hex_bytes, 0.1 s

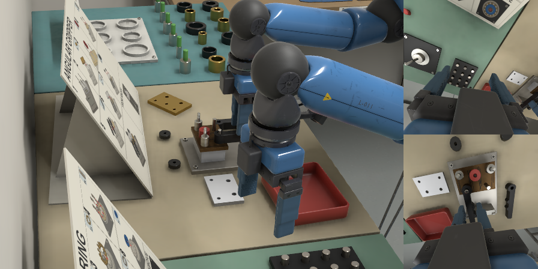R 104 686 1158, 0 100 0, -23 0 97, 28. L 116 607 788, 0 100 0, -45 0 89, 94. Base. Camera 770, 2 52 85, 100 -4 0

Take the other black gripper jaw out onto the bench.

8057FE841800800800B42800800800800800800000800800800
